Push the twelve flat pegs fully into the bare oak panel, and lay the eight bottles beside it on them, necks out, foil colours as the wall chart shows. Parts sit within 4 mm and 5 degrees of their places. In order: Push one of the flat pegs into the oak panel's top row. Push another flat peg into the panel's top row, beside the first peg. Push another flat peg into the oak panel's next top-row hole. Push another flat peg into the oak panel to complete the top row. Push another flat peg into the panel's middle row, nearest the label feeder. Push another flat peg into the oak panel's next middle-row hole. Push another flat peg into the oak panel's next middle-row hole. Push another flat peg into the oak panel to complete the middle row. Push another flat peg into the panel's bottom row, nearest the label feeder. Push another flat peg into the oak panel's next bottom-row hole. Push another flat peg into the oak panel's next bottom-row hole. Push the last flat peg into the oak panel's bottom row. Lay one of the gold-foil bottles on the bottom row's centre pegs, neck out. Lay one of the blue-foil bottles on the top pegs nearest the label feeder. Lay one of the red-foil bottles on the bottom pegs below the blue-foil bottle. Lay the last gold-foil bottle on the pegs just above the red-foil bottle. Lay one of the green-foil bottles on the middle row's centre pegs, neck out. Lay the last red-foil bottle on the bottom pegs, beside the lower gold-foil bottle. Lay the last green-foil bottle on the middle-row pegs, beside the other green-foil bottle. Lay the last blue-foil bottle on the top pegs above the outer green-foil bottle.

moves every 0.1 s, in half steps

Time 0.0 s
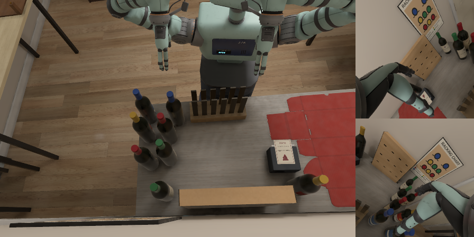C566 R466657375500600500486500401081t513490603i518589604m503590605e417651437 L541655362500600500513500599081t513510603i518411604m503410605e617630388

R501496504 L503498503
R501494504e502494506 L501494504
R504484505e507478519 L502484506e500484511
R505470507498500501500e511460528 L502470506498500501500e501468519
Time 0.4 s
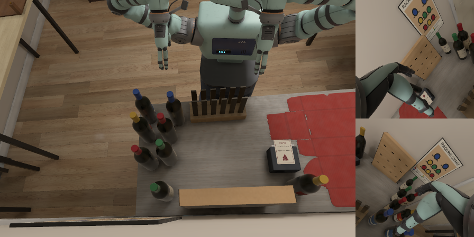C566 R466655375500600500486500401081t513490603i518589604m503590605e418648439 L541653362500600500514500599081t513510603i518411604m503410605e617628389

R503460507e513448533 L503458507e501458519
R503452507e517440532 L503452507e500454517
R501446504e519438531 L501450504e498454516
R502452499e517442526 L503454501e499456513
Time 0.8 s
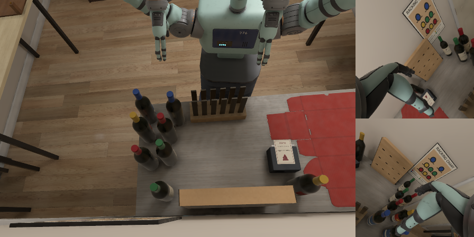C566 R466644376500600500486500401081t513490603i518589604m503590605e422636446 L541642364500600500514501599081t513510603i518411604m503410605e617618394

R502460499e513448521 L502460499e500458511
R502460499e511448521 L502460499e499458509
R501458502e513448521 L503458501e501458508
R502456504e513448521 L503456503e499458509
